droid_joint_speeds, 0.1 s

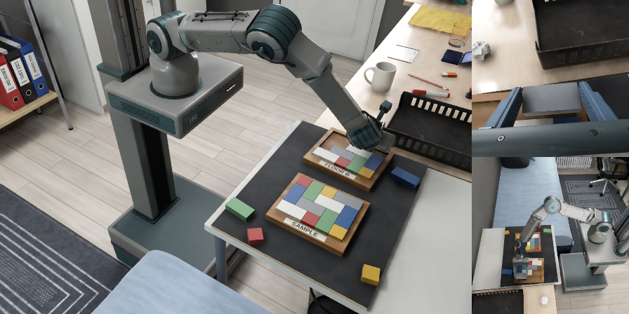R joints 12 67 27 84 -132 -39 -128, 648 228 87, 6 80 -60, 100 -7 0, 74. Torso joints 558. Base. Camera 797 -791 852, -41 62 -67, 84 55 0

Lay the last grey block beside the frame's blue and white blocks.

[-0.01, 0.05, 0.00, -0.02, 0.01, 0.02, -0.03, 0.36, 0.000, 0.000, 0.000, 0.00]
